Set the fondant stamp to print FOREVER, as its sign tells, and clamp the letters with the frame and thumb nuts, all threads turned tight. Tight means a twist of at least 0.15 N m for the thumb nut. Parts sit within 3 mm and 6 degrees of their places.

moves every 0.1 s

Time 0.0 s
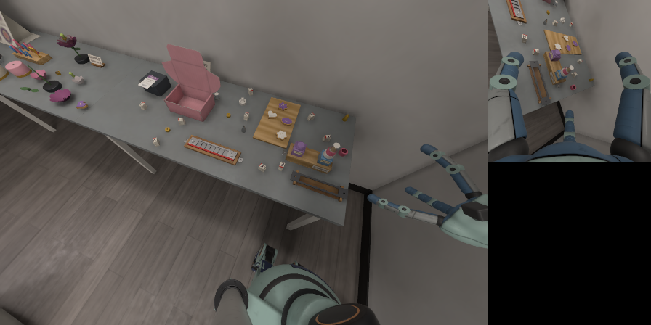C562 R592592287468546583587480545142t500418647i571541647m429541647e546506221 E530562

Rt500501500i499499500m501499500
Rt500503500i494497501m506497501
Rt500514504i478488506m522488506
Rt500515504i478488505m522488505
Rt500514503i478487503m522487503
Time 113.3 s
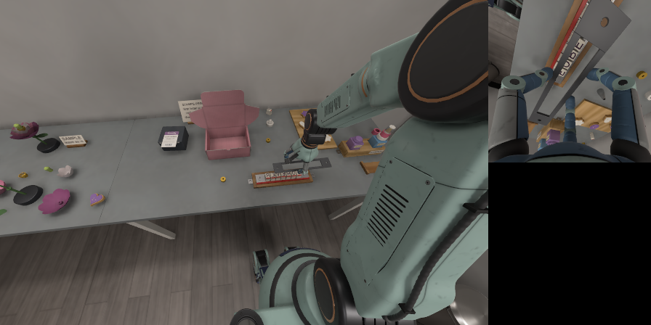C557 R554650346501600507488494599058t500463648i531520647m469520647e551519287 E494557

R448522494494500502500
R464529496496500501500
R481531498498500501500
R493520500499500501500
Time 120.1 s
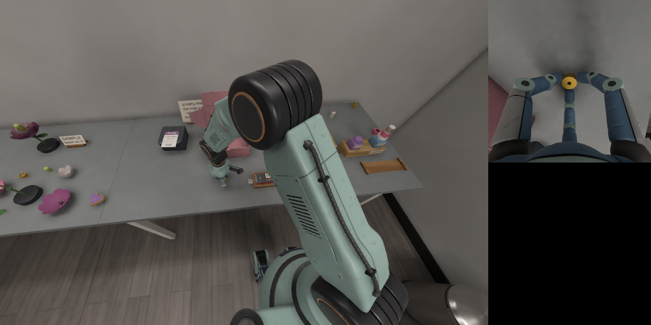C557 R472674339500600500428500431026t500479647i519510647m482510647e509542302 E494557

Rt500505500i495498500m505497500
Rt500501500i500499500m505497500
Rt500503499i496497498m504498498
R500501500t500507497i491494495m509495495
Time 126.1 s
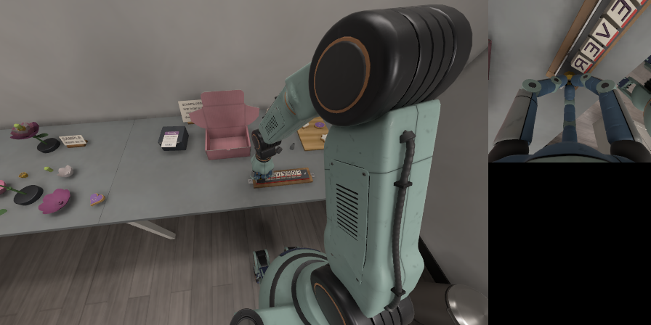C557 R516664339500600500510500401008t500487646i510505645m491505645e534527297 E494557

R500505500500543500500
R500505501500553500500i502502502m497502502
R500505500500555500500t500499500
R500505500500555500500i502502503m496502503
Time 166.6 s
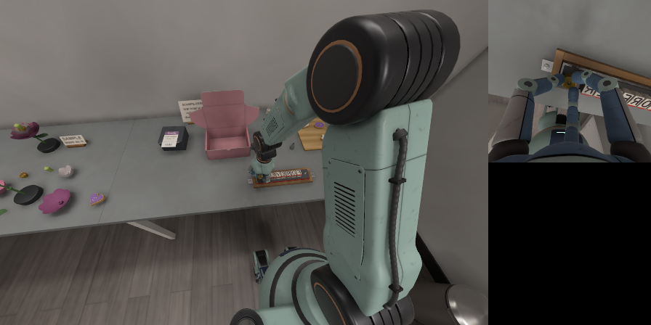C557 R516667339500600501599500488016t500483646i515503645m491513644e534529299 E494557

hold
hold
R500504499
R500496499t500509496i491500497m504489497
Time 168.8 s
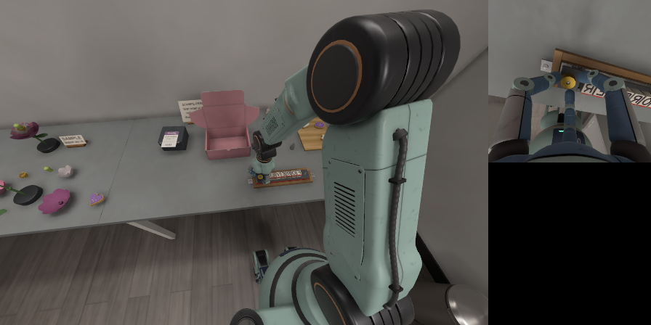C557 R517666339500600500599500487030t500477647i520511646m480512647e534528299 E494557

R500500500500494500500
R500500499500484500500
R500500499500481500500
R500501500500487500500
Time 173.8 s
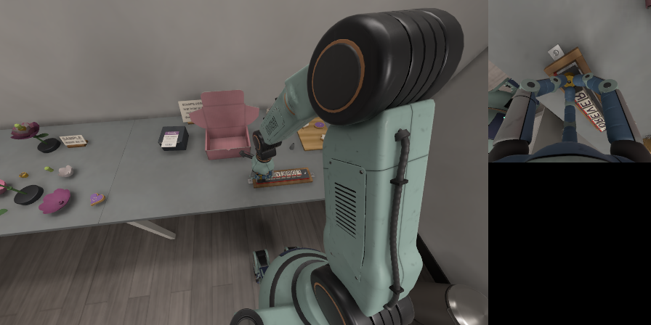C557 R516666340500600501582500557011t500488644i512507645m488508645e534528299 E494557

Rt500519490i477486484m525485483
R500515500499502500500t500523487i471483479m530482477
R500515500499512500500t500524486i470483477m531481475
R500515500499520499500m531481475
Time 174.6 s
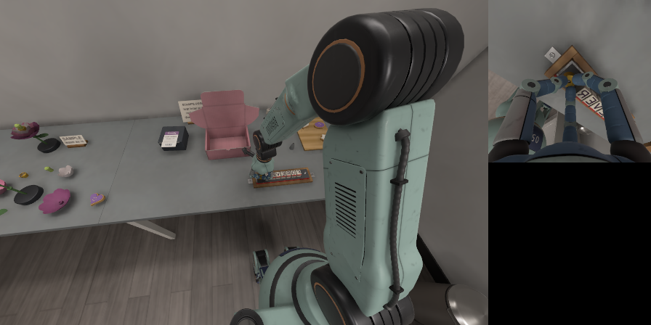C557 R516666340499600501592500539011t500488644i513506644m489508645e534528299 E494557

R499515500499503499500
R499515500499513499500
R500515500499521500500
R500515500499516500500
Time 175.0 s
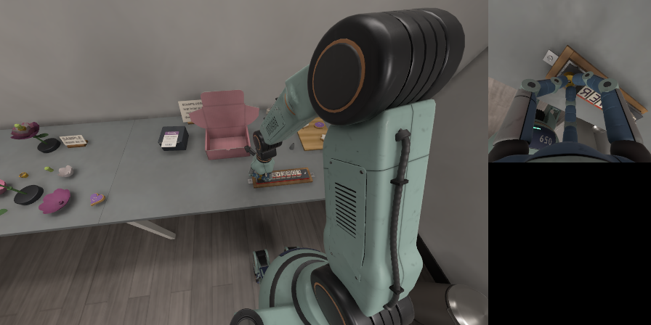C557 R516666340499600501598501521011t500488644i513506645m490509645e534528299 E494557

hold
hold
R499515501499513499500
R499515501499523499500
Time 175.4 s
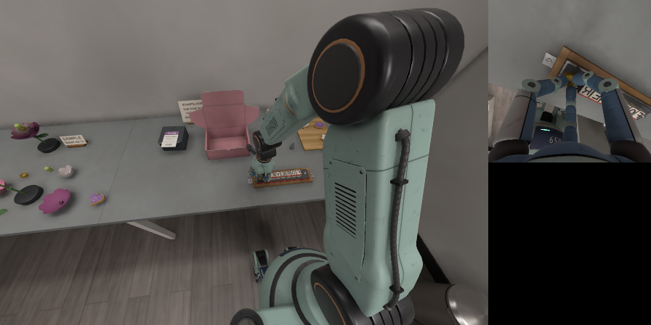C557 R516666340500600501600500508011t500488644i514506645m490509645e534528299 E494557

R500515501499517500500
hold
hold
R500515501499513499500
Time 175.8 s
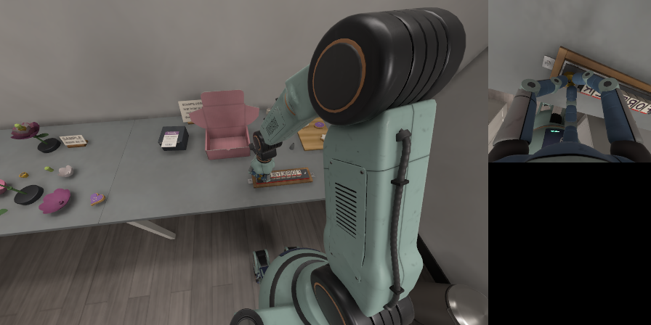C557 R516666339499600501600501496011t500488644i514505645m491510645e534528299 E494557

R500515501499523499500
R500515502498518500500
hold
hold
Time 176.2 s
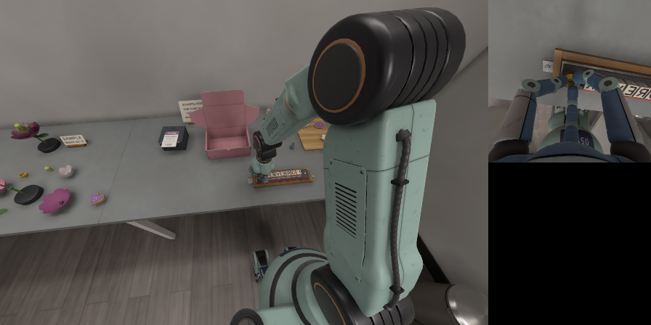C557 R516666339499600501598501478012t500488644i516504645m493511645e534528299 E494557

R500508503499490499500
R500503503499479499500
R500501502499478500500t500521488i469486480m525480479
R500500501499482500500t500520488i472486481m525482479
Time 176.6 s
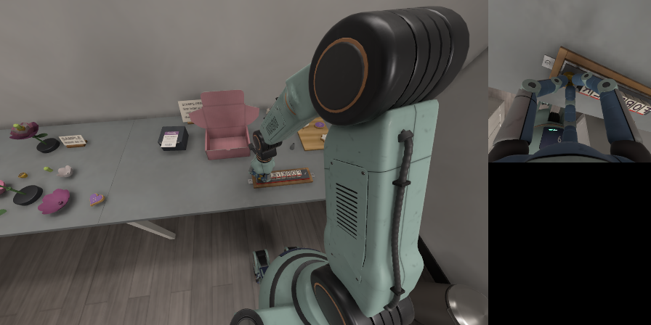C557 R516665339500600500600500505010t500488645i512506645m489507646e534528298 E494557

R500500500499489500500t500518490i476488484m523485482
Rt500515492i481489487m520488486
Rt500512494i484491490m517490489
R500501499500500500500t500510495i487493492m515492491
Rt500508496i489494494m512493493
Rt500507497i491495495m511494494
Rt500506497i492496495m510494494
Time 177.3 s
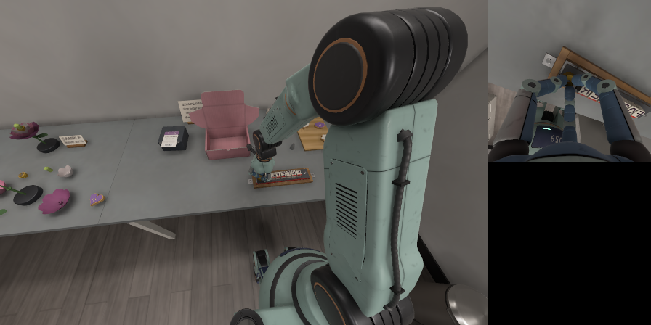C557 R516665339500600500599500511010t500487645i511506646m488507646e534528298 E494557

R500500499t500502498i496498497m506497496
Rt500495500i503502500m498501499
R500497500t500490501i508505501m492504500
R500494500t500490502i509506502m491505501
R500492500i506504501
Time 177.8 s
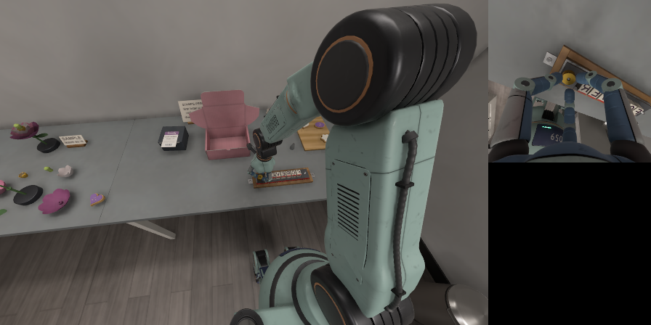C557 R516663339500600500599500511027t500478646i519511647m482511646e534527297 E494557

R500491500
hold
R500499500
hold
R500500500
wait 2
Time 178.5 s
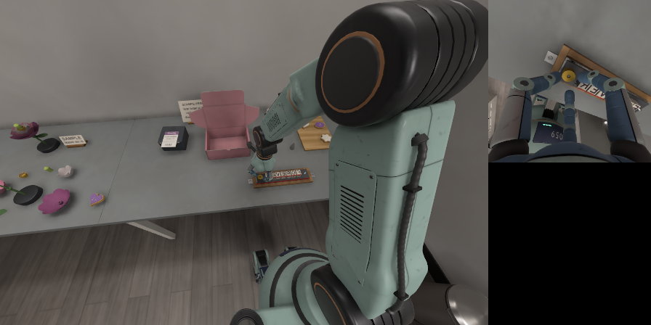C557 R516661339500600500599500511031t500477647i520512646m480512647e535526295 E494557

hold
R500484500t500496500i504502500m497502500
R501469504501498500500
R505472520506486501500
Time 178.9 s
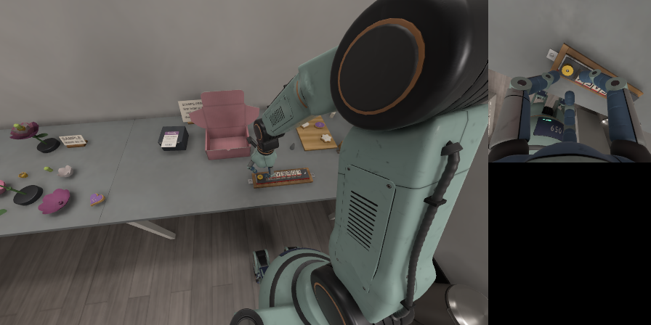C557 R517653341499600502599500515037t500473647i523513646m477513647e537522291 E494557

R510483537511473501500
R511491544514464500500
R510496543515459497500
R510498543514457494500
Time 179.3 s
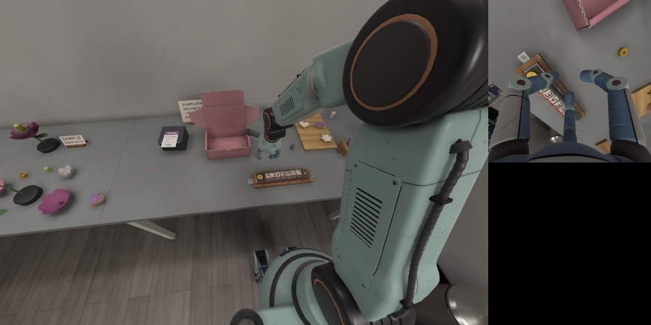C557 R521649360495598521576490564038t500473647i524514647m477514647e540522291 E494557

R511500543511458491500
R511501545507456489500
R510502544501457488500
R511503544495458488500
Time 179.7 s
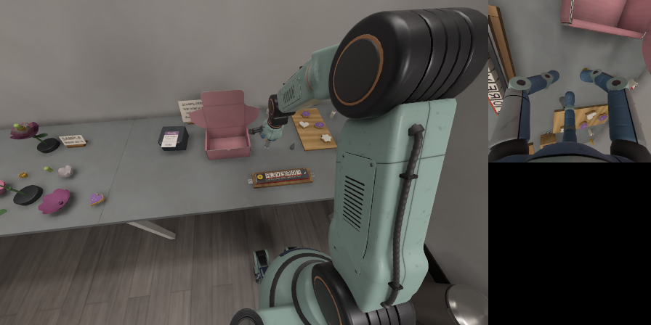C557 R526649380495597523518478596038t500473647i524514647m477514647e541528300 E494557

R510506544491458489500
R510512543488458491500
R509518540487461493500
R507525530490473496500
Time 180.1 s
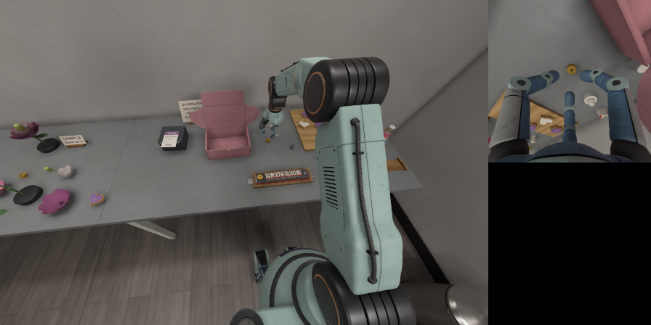C557 R530656397499600503459497591038t500473647i524514647m477514647e542547318 E494557

R503526516494487498500
R501516506498495499500
hold
R500500500
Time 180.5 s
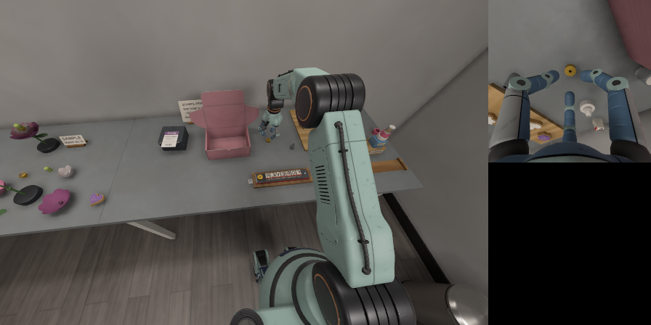C557 R530662400500600500452500588038t500473647i524514647m477514647e541557324 E494557

hold
hold
hold
hold
R500511502
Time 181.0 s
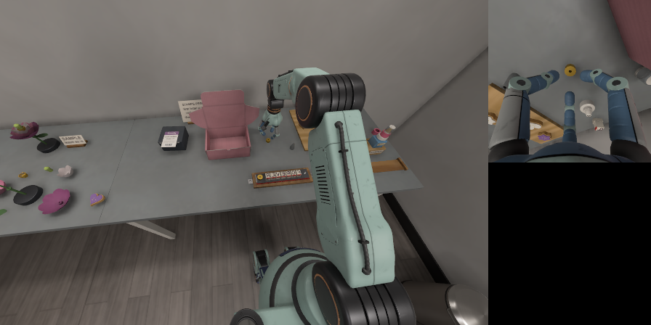C557 R530662400500600500452500588038t500473647i524514647m477514647e541557324 E494557

R500521503
R500524502
R500519502
R500515501
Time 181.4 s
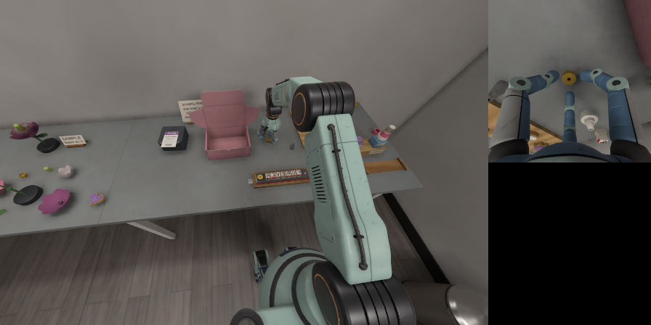C557 R530672401500600500452500588038t500473647i524514647m477514647e541563327 E494557

R500512500
R500508500
hold
hold
R500500499
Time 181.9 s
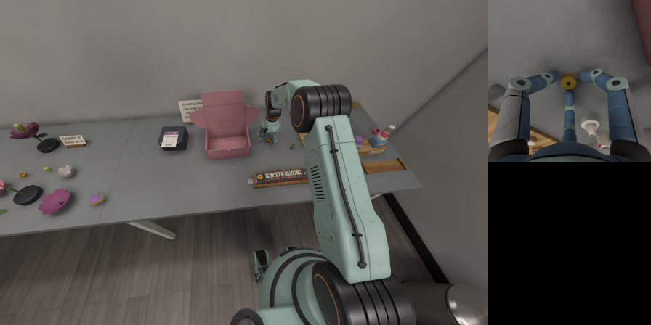C557 R530675401500600500452500588038t500473647i524514647m477514647e541565328 E494557

hold
hold
Rt500506500i496498500m504497500
hold
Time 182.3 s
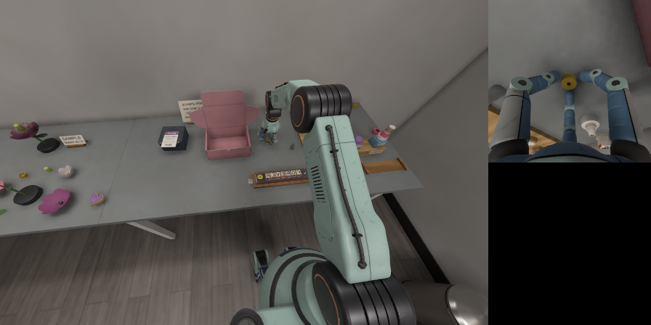C557 R530675400500600500452500588034t500476647i522513647m478512647e541565328 E494557

Rt500506500i496498500m504497500
Rt500506500i496497500m505498500
Rt500506500i496497500m505498500
Rt500506500i496497500m505498500
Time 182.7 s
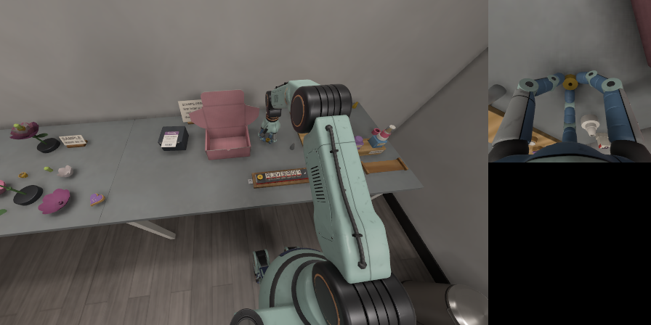C557 R530675400500600500452500588022t500483647i518510647m483510647e541565328 E494557

Ri495498500m502498500
Rt500503498i496498498m504497498
Rt500507496i491495495m509494495
Rt500511494i487492492m514491492
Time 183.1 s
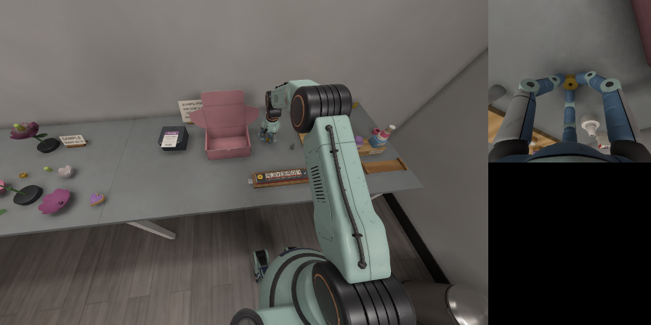C557 R530675400500600500452500588019t500484647i516509646m484509647e541565328 E494557

Ri487492493m514491492
Rt500511495
Rm514492493
hold
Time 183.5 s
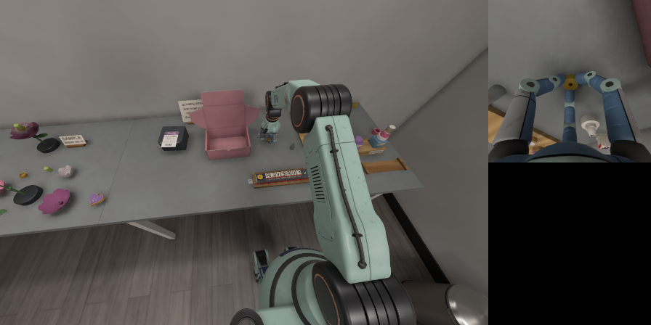C557 R530675400500600500452500588019t500484646i516509646m485509646e541565328 E494557

hold
R500482499501500500500
R502464496503502500500
R509455485507509501500
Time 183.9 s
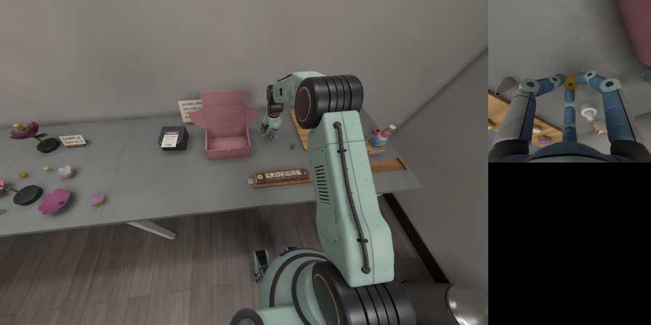C557 R531664399500600504455497589018t500484646i516509646m485509646e541558325 E494557

R518457472512517503500
R526466460514521504500
R531478452512523504500
R532489448507524504500
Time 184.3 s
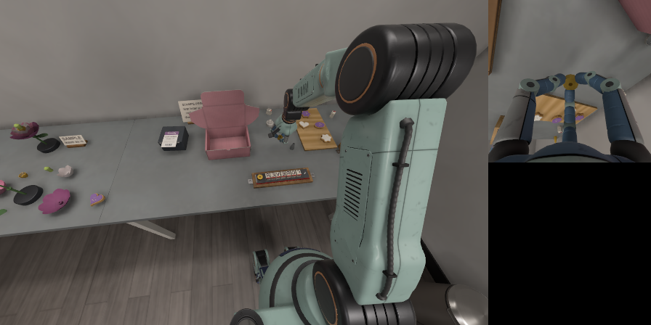C557 R543651382498597523486477596018t500484646i516509646m485509646e547533306 E494557

R533496448502524504500
R534500449495524503500
R533501450489523503500
R534504450485523503500
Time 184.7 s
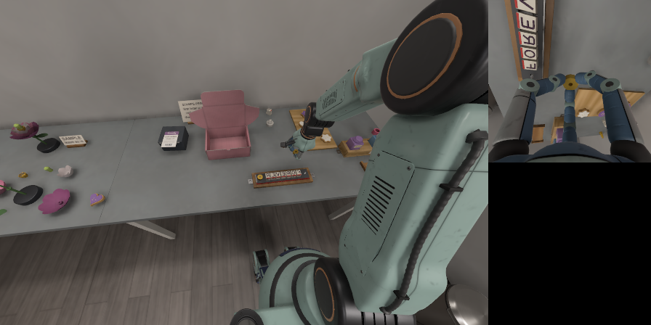C557 R558651359500599515523485596018t500484646i516509646m485509646e553523294 E494557

R533507453484521502500
R526513463488514501500
R517517474493507501500
R508512486496502500500
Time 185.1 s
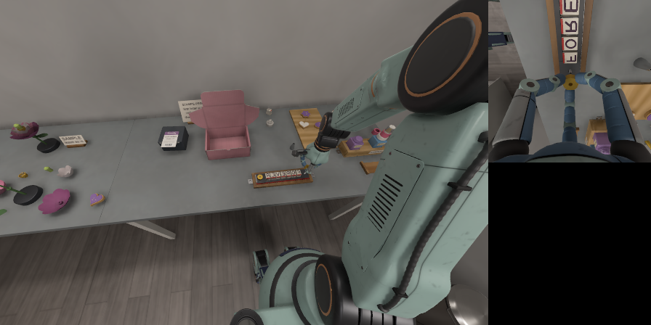C557 R568656344500600501540499591018t500484646i516509646m485509646e557523293 E494557

hold
hold
hold
hold
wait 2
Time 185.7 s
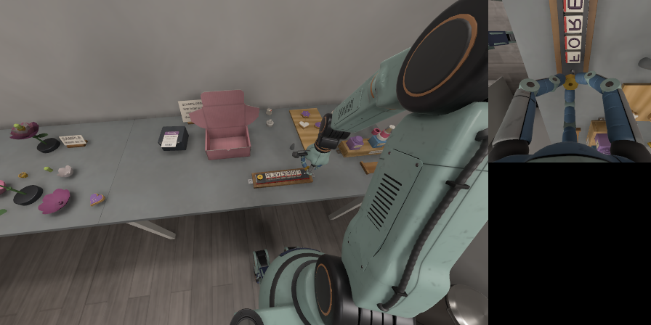C557 R568657344500600500540500592018t500484646i516509646m485509646e558523294 E494557

R501507501
R502513502
R502514503
R502513502
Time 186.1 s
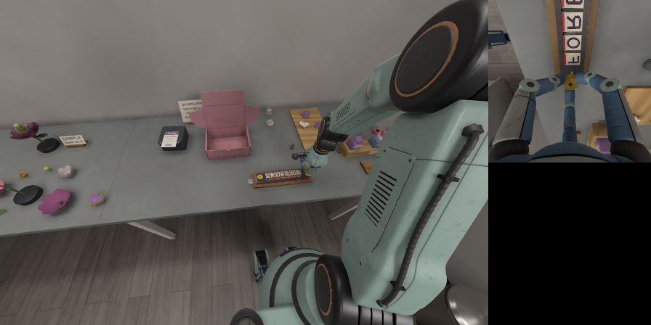C557 R569661345500600500540500592018t500484646i516509646m485509646e559526297 E494557

R501511501
R500508501
R500507501
R500507500
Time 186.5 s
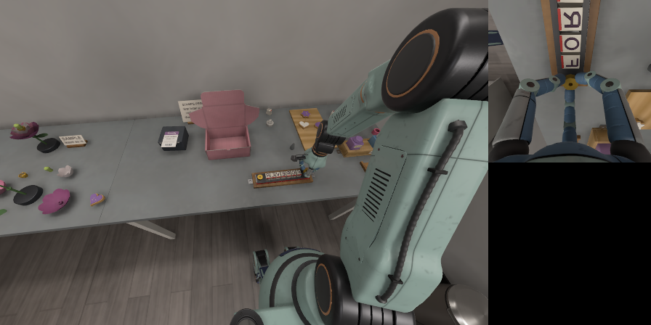C557 R569665345500600500540500592018t500484646i516509646m485509646e559528301 E494557

hold
R500501499
hold
hold
